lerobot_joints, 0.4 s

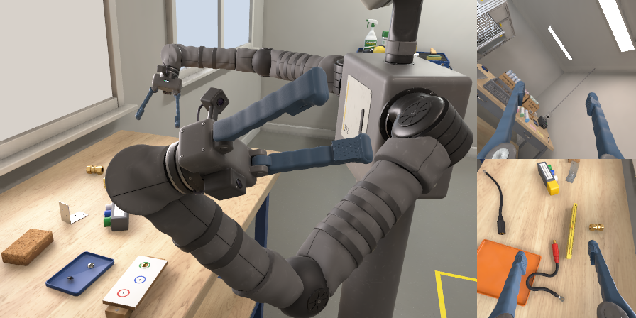R joints 87 58 -85 49 -89 101 -129, 640 -476 163, 21 55 -81, 98 -10 19, 124. L joints 45 25 13 90 8 120 28, 311 573 494, -84 36 41, 55 56 62, 124. Camera 429 963 619, -5 -92 -39, -100 4 2
{"right_j1.pos": 87.2, "right_j2.pos": 57.6, "right_j3.pos": -84.6, "right_j4.pos": 49.3, "right_j5.pos": -88.6, "right_j6.pos": 100.7, "right_j7.pos": -128.6, "right_grip.pos": 100, "left_j1.pos": 45.4, "left_j2.pos": 25.0, "left_j3.pos": 13.2, "left_j4.pos": 90.4, "left_j5.pos": 8.1, "left_j6.pos": 119.9, "left_j7.pos": 27.8, "left_grip.pos": 100}

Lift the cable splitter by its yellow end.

{"right_j1.pos": 87.2, "right_j2.pos": 57.6, "right_j3.pos": -84.6, "right_j4.pos": 49.3, "right_j5.pos": -88.7, "right_j6.pos": 100.7, "right_j7.pos": -128.5, "right_grip.pos": 100, "left_j1.pos": 39.0, "left_j2.pos": 29.9, "left_j3.pos": -11.8, "left_j4.pos": 77.6, "left_j5.pos": -14.5, "left_j6.pos": 106.9, "left_j7.pos": 39.3, "left_grip.pos": 100}
